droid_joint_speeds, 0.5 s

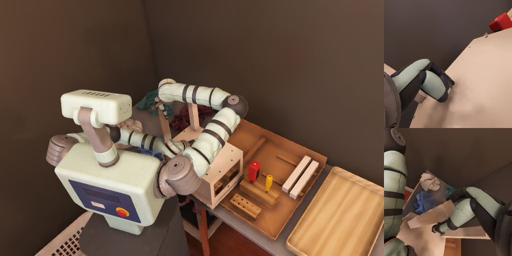R joints 97 46 -76 111 98 -68 61, 418 22 490, 0 -1 -100, 65 76 -1, 67, tips 13 -1 104, 18 79 106, 4 79 106. L joints 59 13 -83 87 12 -63 100, 453 -140 244, 36 -23 -91, -76 49 -42, 0, tips 18 -37 68, 14 -39 104, 5 -37 62. Torso joints 422. Base. Camera -495 -522 1373, 66 30 -69, 32 -94 -9

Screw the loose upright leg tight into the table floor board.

[-0.33, -0.34, 0.45, -0.82, 1.45, -0.71, -2.55, 0.16, 0.000, 0.000, 0.000, 0.000, 0.000, 0.000, 0.000, 0.000, 0.000, 0.00, 0.00, 0.00, 0.00, 0.00, 0.00, 0.00, 1.00, 0.000, 0.000, 0.000, 0.000, 0.000, 0.000, 0.000, 0.000, 0.000, 0.000, 0.000, 0.000, 0.000]
